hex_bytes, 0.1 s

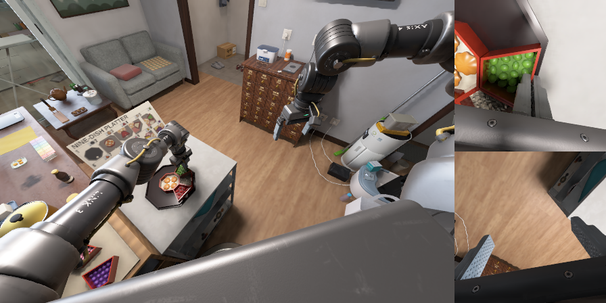R 238 407 399, 0 100 0, -97 0 -24, 110. L -237 727 459, 0 100 0, 58 0 81, 2. Base. Head -14 52. Camera 771, 0 79 61, 100 0 0

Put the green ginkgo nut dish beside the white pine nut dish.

800800800800800800000800800800800800800D87800800800800800
